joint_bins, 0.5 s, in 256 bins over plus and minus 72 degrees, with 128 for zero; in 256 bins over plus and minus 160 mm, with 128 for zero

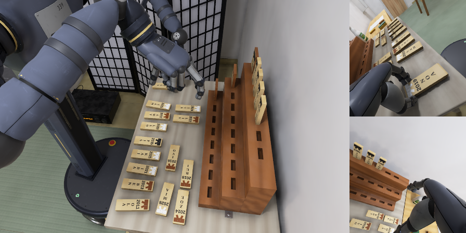R joints 90 37 -69 114 -118 98 -111, 540 -102 1205, 0 -1 -100, 100 0 0, 96, tips 15 -12 123, 24 105 124, 6 106 125, -10 40 67, -21 39 59. L joints 24 72 -65 104 105 -39 -72, 353 297 815, -4 -2 -100, -20 98 -2, 30, tips 15 -25 124, 23 -70 125, 6 -70 125, -10 -40 61, -21 -40 55. Torso joints 786. Base. Camera 708 -489 1585, -27 60 -76, 93 36 -5

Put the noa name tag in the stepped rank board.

128 128 128 128 128 128 128 255 128 128 128 128 128 128 128 128 128 128 128 128 128 128 128 127 138 128 150 92 153 150 41 127 127 128 128 128 128 128 128 128 128 128 126 128 128 126 128 128 128 128
